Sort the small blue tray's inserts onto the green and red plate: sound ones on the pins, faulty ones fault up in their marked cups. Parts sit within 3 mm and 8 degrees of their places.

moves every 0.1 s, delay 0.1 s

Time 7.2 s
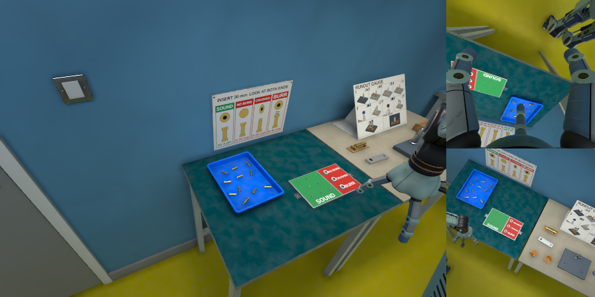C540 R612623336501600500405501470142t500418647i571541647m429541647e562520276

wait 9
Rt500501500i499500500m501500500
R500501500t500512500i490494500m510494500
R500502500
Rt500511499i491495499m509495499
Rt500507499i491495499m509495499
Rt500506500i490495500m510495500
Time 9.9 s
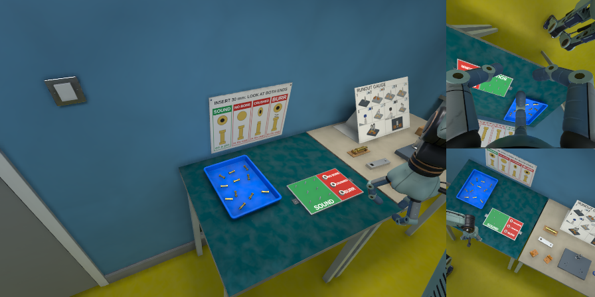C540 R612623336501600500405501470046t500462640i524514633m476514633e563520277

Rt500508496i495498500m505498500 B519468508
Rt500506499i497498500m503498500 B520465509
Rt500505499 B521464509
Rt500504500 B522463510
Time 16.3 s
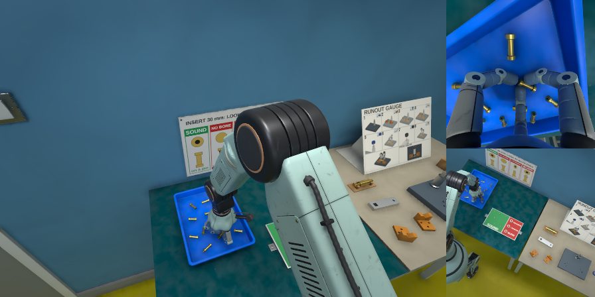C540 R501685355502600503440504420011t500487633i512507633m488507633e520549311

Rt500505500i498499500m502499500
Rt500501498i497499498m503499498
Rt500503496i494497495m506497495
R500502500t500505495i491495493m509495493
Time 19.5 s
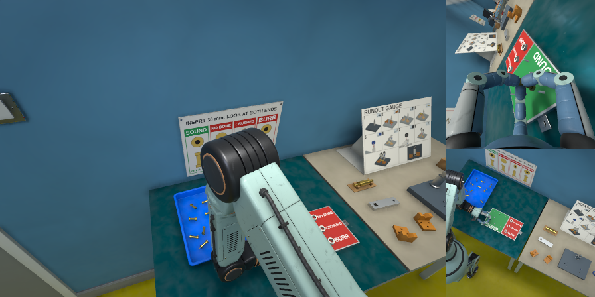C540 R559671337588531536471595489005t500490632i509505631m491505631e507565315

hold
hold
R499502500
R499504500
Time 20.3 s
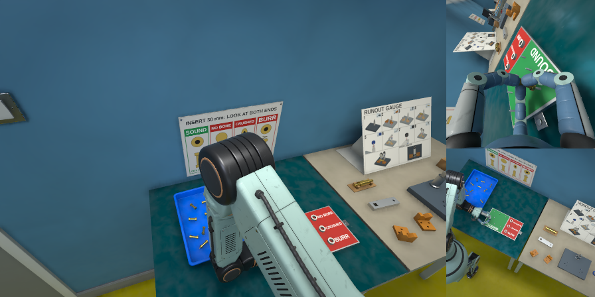C540 R558674338588531536471595489005t500490632i509505631m491505631e506568316

hold
R500501500
hold
hold
R498499499500501500500
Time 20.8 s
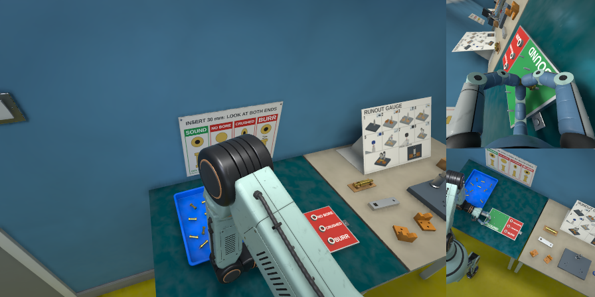C540 R558675338588531536471595488005t500490632i509505631m491505631e506569316

R496499499
R495500499499500502500
R496501498498500506500i493494494
R497503498495500513500
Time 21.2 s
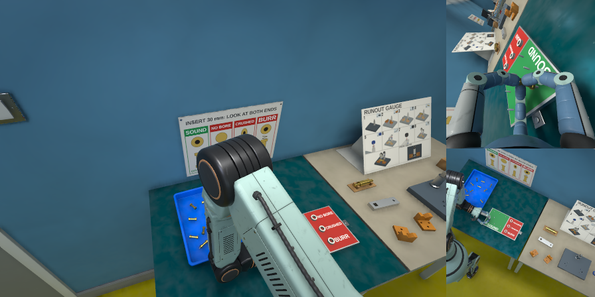C540 R557675338588532535470595488006t500490632i510505632m491505632e505568316

R499505500492500520500
R500504500490501526500
R501504500489500527500i491497494m508497494
R501503500493500518500
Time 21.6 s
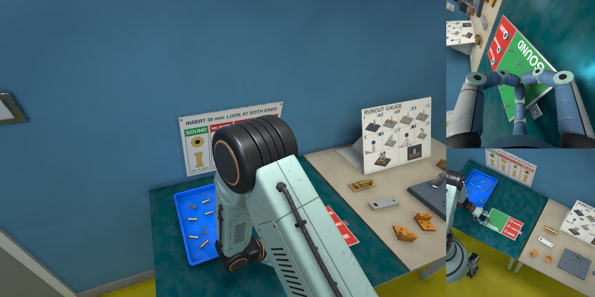C540 R556677338573562529442579478006t500490631i511503632m490504632e519550311

hold
hold
hold
Rt500503500i493498496m507498496
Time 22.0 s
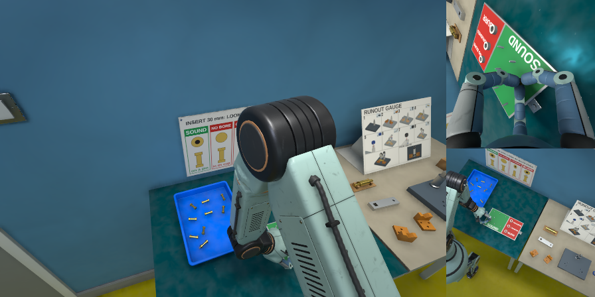C540 R556677337566570526435571475006t500489630i511503632m490504632e521547309

R501503501t500501500i498499499m502499499
Rt500499500i501500500m499500500
Rt500497500i503502500m497502500
Rt500496500i504503500m496503500
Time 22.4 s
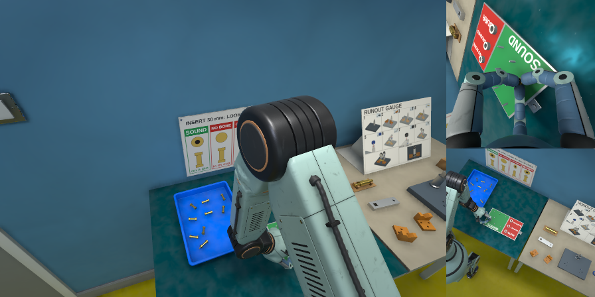C540 R556678337566570526434571475008t500488630i511503632m489504632e521547310

hold
hold
Rt500499501i502502500m498502500
Rt500499501i501503500
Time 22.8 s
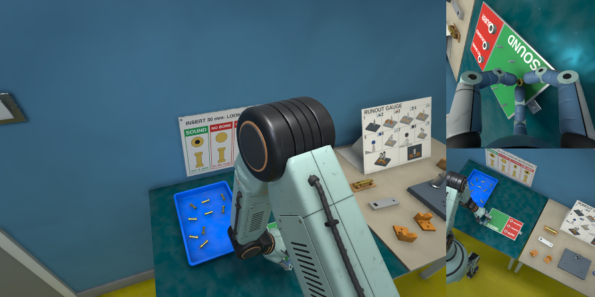C540 R556678337566570526434571475016t500484631i515506632m486507632e521548310

Rt500498502m499502501
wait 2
R499494499
R498488500500500501500
R492482506498500504500
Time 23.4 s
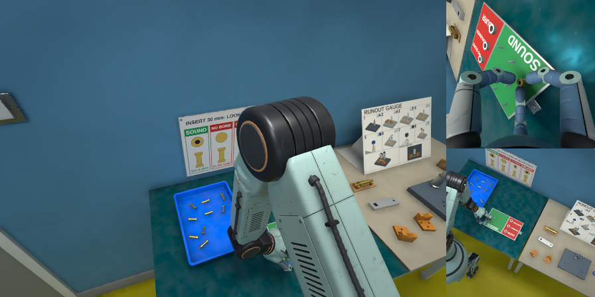C540 R556677337566570526434571475019t500482632i515509632m485509633e521547309

R484480513496500507500
R473483523495499511500
R464487530494499513500
R460492533494499513500
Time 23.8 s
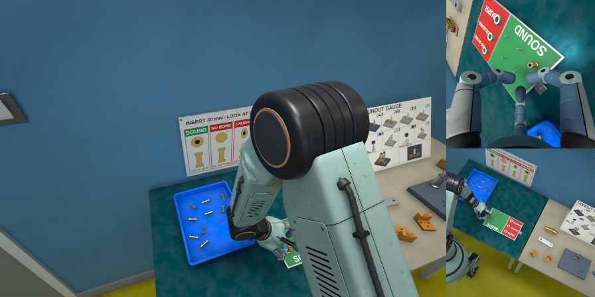C540 R549670343558578523428563471019t500482632i515509632m485509633e525539302

R458495535494499513500
R458497535494499513500
R458499535495499514500
R458501535495498513500
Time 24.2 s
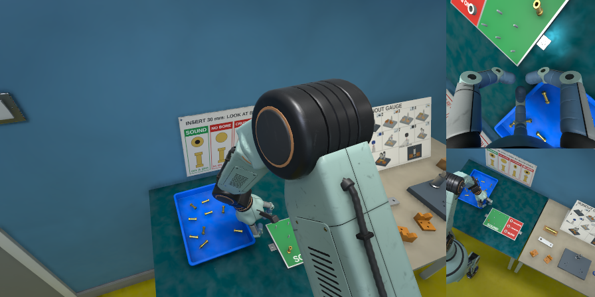C540 R531667357542589516418545465019t500482632i515509632m485509633e525539303

R459502535495498513500
R460503534495499512500
R459504535496499512500
R458506535496499512500
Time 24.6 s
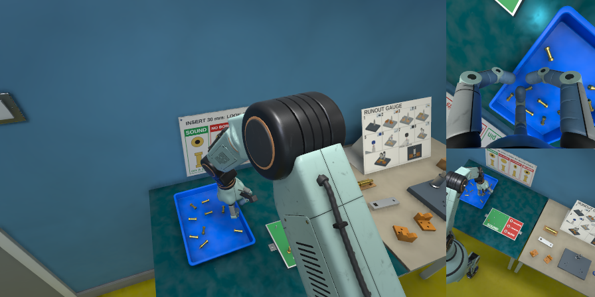C540 R512667372525596509412527461019t500482632i515509632m485509633e522546309

R460507534496499511500
R462509532496499510500
R464510530496499510500
R471510525497499508500
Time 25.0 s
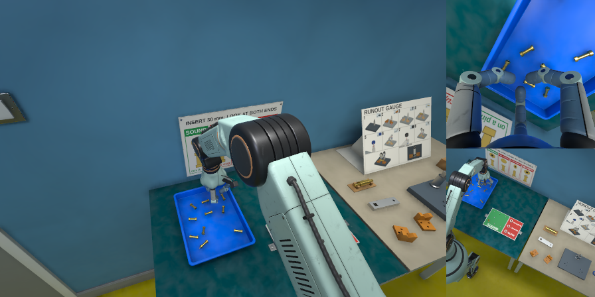C540 R492670389507600503410508458019t500482632i515509632m485509633e517565320

R478509519498500506500
R489506509
R497502502
hold
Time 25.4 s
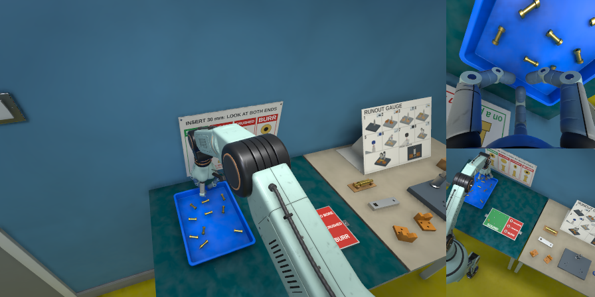C540 R484673395501600500409500458019t500482632i515509632m485509633e516573323

hold
R502507498
R504512495501499499500
R505514493
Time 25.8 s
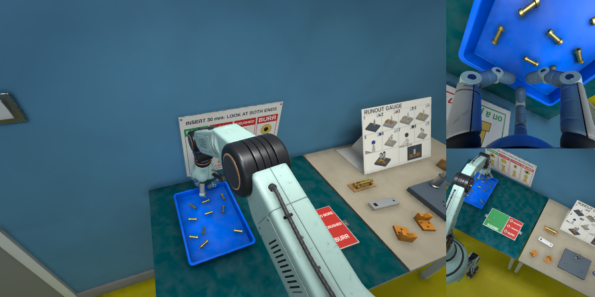C540 R484675395501600500409501458019t500482632i515509632m485509633e516573323

R504513493501499499500
R504513494501499498500
R504513494
R503513494
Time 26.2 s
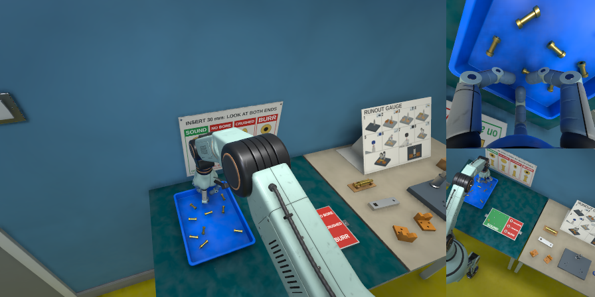C540 R486680392502600502410503456019t500482632i515509632m485509633e515572323

R502511495t500505500i496498500m505497499
R501509497
R501506499t500505500m505498500
Rt500504500i496498500m504498500
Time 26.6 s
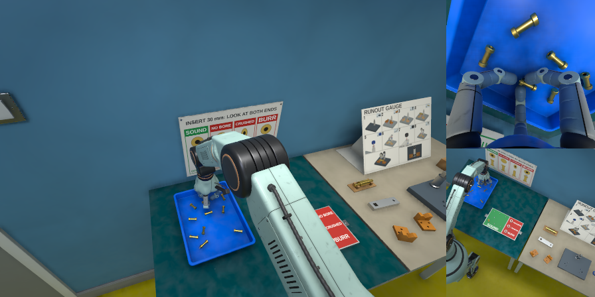C540 R487685390503600502410503456013t500486633i513507632m488507632e515573323

R500502500t500504500i496498500m504498500
Rt500504500i501500500m499500500
Rt500501498i498499498m502499498
Rt500503497i494497496m506497496
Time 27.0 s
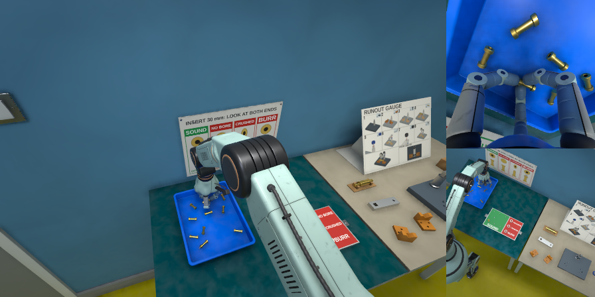C540 R487685390503600502410503456007t500489633i511506633m490506633e515574324

Rt500505496i491495494m509495494
R501500500
R504497499500501498500
R507493497499502497500
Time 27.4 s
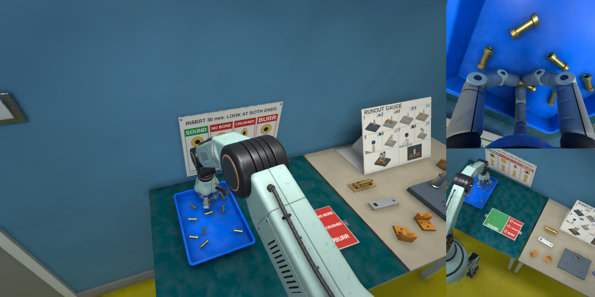C540 R487685390503600502410503456005t500490632i510506631m491505631e515574324

R511489494498503495500i493496496m507496496
R515487492498505493500
R519485490497507491500
R523485488496509488500
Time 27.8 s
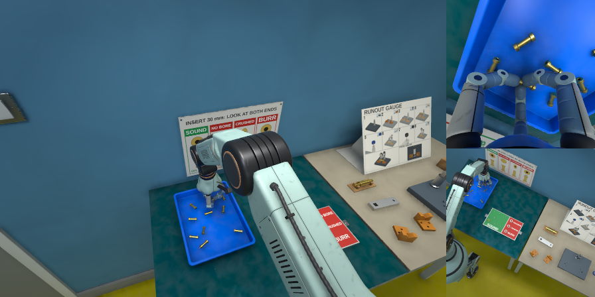C540 R493681387512599499408510462005t500490632i510506631m492505631e516569322

R528485486495511484500
R532486483495513481500
R537488481496515477500
R540490480497516474500
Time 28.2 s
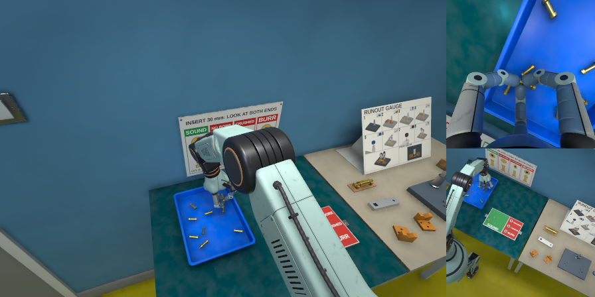C540 R507674380534593488408531477005t500490632i510506632m492505631e516568321

R540494479498515472500
R542497478499515470500
R541499479500514470500
R542501479501513470500
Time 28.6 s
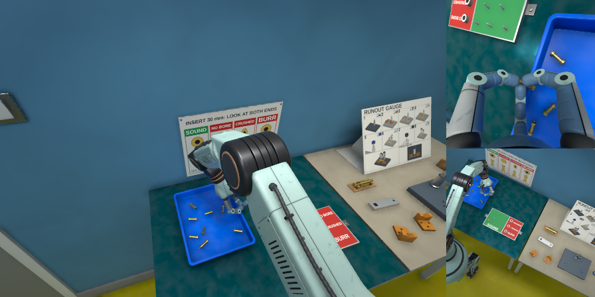C540 R523671372560576477421561494005t500490632i510506632m492505631e515571322

R541503479502510472500
R538504481503508474500
R532504483503506478500
R527505486502505483500
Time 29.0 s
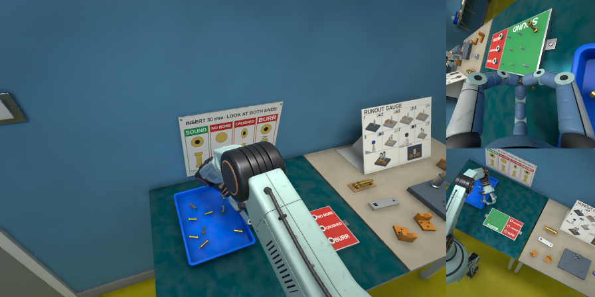C540 R541671363581548467452587507005t500490632i510506632m492505631e515580326

R521504489501503488500
R516503492501502491500
R509502495
hold
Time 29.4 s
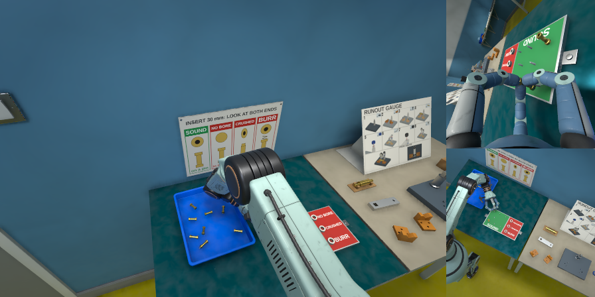C540 R551672357588532464470595512005t500490632i510506632m492505631e517585328

hold
hold
R501501501
R502502502
R501503501
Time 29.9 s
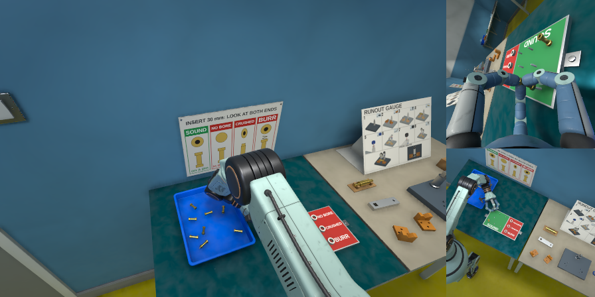C540 R552673357588531464471595512005t500490632i510506632m492505631e517586328

R500504500
R500504500
R500503500
R500502500
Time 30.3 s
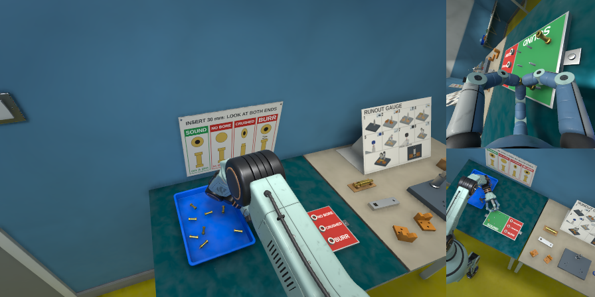C540 R552674357588531464471595512005t500490632i510506632m492505631e517587329

hold
hold
hold
R498500501
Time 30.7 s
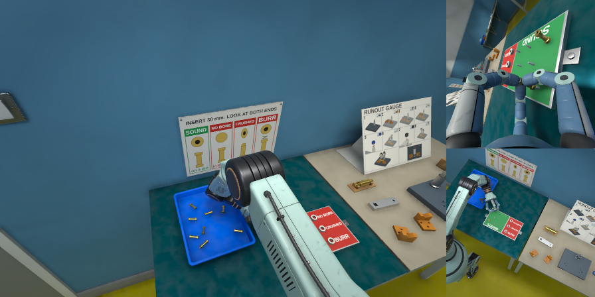C540 R552675357588531464471595512005t500490632i510506632m492505631e517587329

R496500501
R496500501501499502500t500505496i493495494m506496495
R496501501503499505500
R497503501505500513500
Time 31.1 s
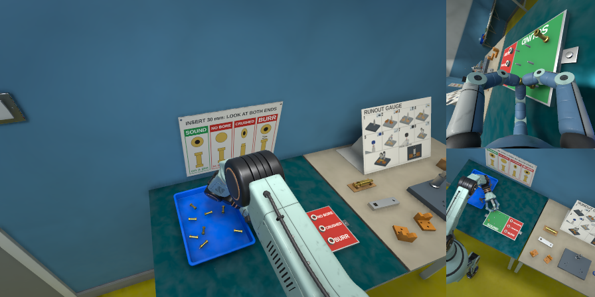C540 R551675358588533465469594513006t500489632i511506633m491505632e517587329

R498504501508500521500
R500503500511500526500
R500502499511501527500
R501501499507501518500t500504498i490497493m509498494
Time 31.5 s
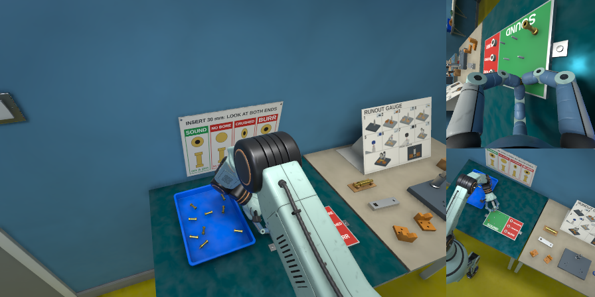C540 R550677358573562471443578524006t500490630i512504632m490503632e521573326

hold
Rt500503500
hold
Rt500502500i493498495m507499495
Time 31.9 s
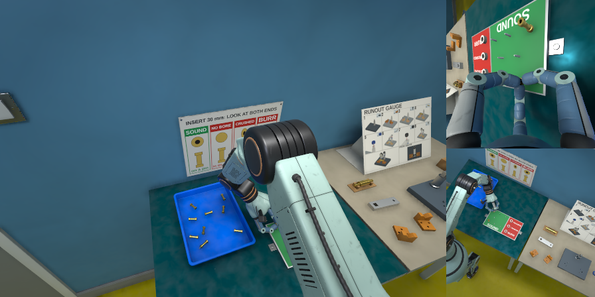C540 R550677358566570473435571527005t500490630i511504632m490503632e525564323

Rt500501500i497499498m503500498
Rt500499500i501501500m499501500
Rt500497500i503502500m497502500
Rt500495500i505503500m495502500
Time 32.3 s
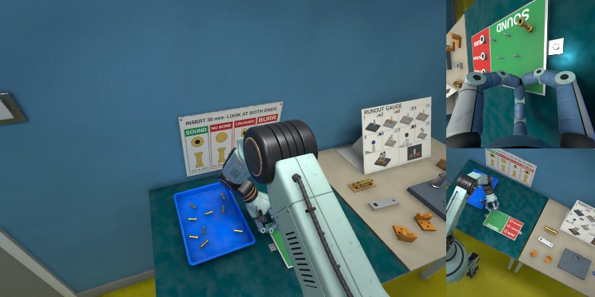C540 R550677358566571473435571527008t500489629i512505632m489504632e525565323

Ri504502500m496502500
Rm496502500
Rt500498502i501501501m498503501
Rt500498502i500502500
